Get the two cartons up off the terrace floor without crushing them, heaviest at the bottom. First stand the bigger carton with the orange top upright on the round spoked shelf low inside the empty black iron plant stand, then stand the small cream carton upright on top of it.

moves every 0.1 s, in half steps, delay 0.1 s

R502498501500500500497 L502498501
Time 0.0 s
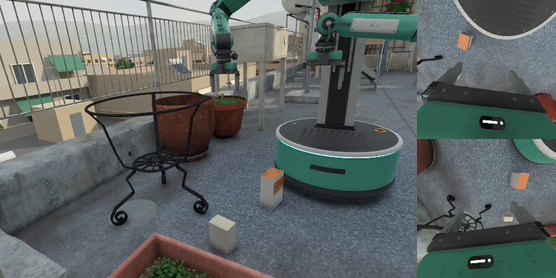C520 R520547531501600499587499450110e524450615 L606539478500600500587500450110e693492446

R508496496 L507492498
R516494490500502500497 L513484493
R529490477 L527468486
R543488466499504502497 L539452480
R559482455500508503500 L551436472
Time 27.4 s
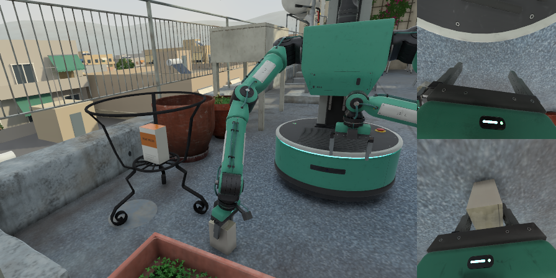C520 R506659430485598513435501424064e535548495 L632605463500600500587500450110e712566419

hold
R502498501500500500497
hold
R500498503500500500497
hold
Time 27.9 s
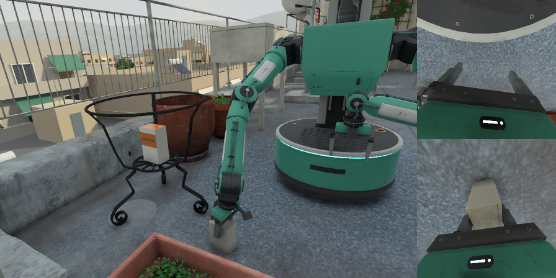C520 R506659430485598513435501424058e535548495 L632605463500600500587500450110e712566419

R500498500500500500497
hold
hold
R502498501
hold
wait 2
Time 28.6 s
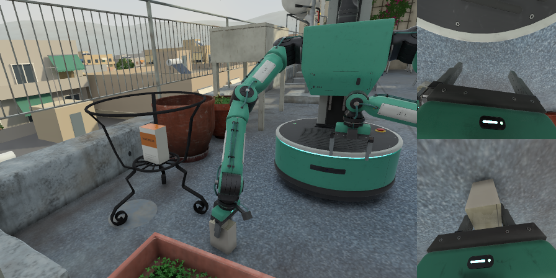C520 R506658430485598513435500424054e535548495 L632605463500600500587500450110e712566419

R502484501
R502468501e476468501
R500442500
R500422503
R500400503
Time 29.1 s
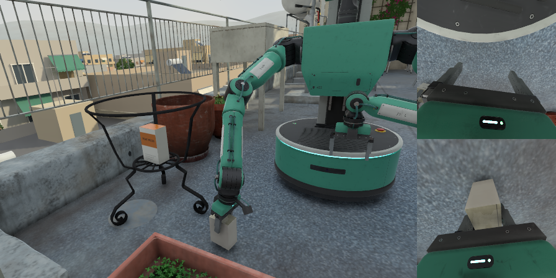C520 R506651430485598513435500424054e530542495 L632605463500600500587500450110e712567419

R502388504e451414519
R502382501500498500500e458412520
R502382504e464416522
R501382506e467422528
R501382506e473428527
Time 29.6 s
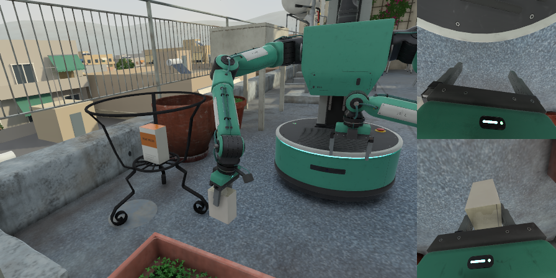C520 R506623431484598513436500423054e517519502 L632605463500600500587500450110e712566419

R501382506e477428528
R499382507e482430529
R498384509500498500500e484434529
R498380509e486438530
R497382510e490440528
